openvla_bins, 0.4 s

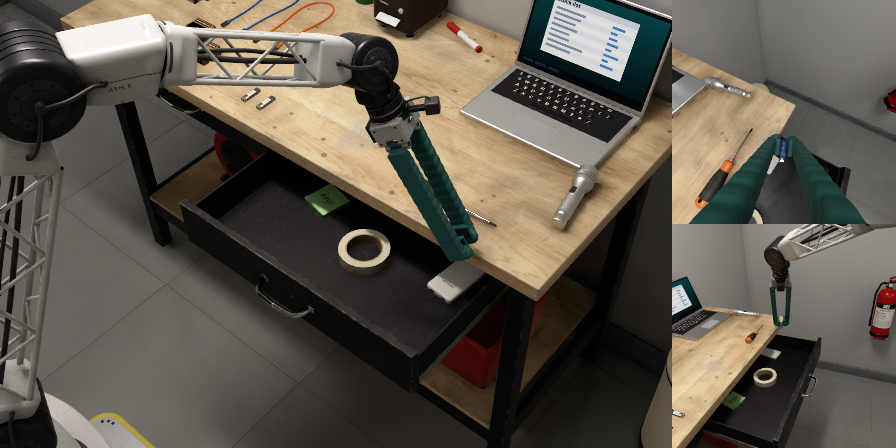R 231 31 1598, 46 71 53, -34 69 -64, 16. Camera 1383, -5 -70 -72

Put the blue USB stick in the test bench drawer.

90 182 161 128 128 128 13
